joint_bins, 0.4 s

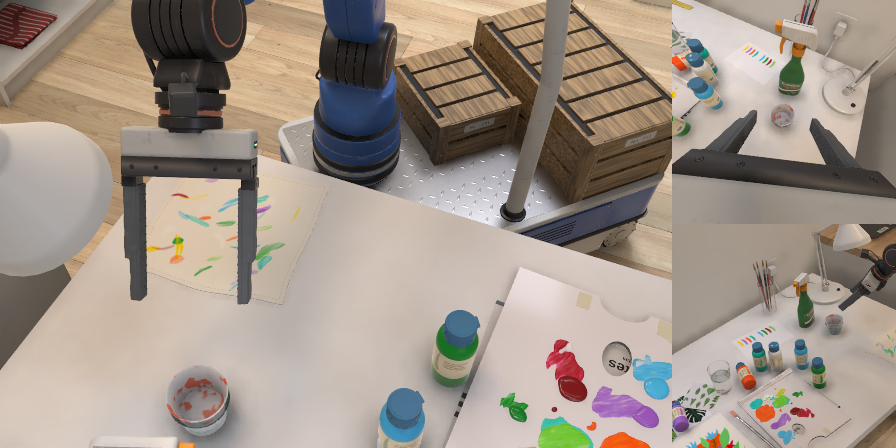R joints -51 12 86 14 42 159, 762 606 169, 28 60 -74, 91 -42 0, 99. Camera 779 1050 791, -24 -58 -78, -92 38 0

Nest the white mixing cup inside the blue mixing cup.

128 126 128 128 130 128 197
